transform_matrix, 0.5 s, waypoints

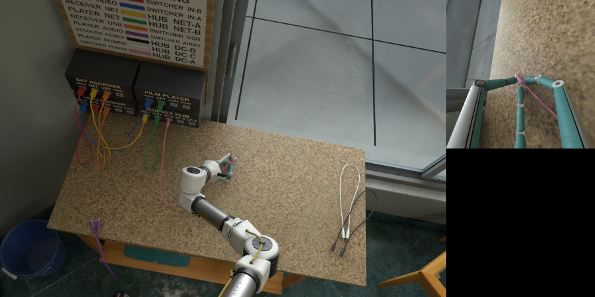R 734 -273 23, 59 -45 -67, -54 40 -74, 17, tips 0 -15 199, 13 8 200, -13 7 200. Base. Camera 99 -202 1419, 45 -3 -89, 11 -99 8
matrix: -0.602 -0.538 0.589 0.734 -0.798 0.400 -0.450 -0.273 0.006 -0.742 -0.671 0.023; gripper: 0.017; thumb: 0.000 -0.015 0.199; index: 0.013 0.008 0.200; middle: -0.013 0.007 0.200
base: 0.000 0.000 0.000

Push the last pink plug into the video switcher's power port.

matrix: -0.601 -0.538 0.591 0.736 -0.799 0.401 -0.449 -0.275 0.004 -0.742 -0.670 0.013; gripper: 0.018
